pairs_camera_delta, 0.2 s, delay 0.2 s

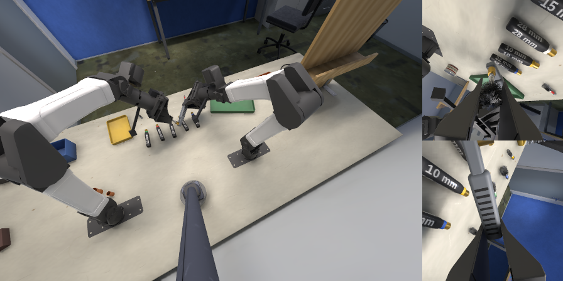R -119 -164 681, -77 -5 63, -58 -34 -74, 21. L -184 -86 618, 67 18 72, -53 -57 63, 28. Camera 626, 0 -47 -88

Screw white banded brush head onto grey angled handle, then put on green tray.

R: position x=-1 y=-1 z=-1 rotation rx=+0.3 ry=-0.5 rz=+0.0 grip=-5 | L: position x=-3 y=-7 z=+3 rotation rx=+25.7 ry=+13.8 rz=+35.2 grip=-2
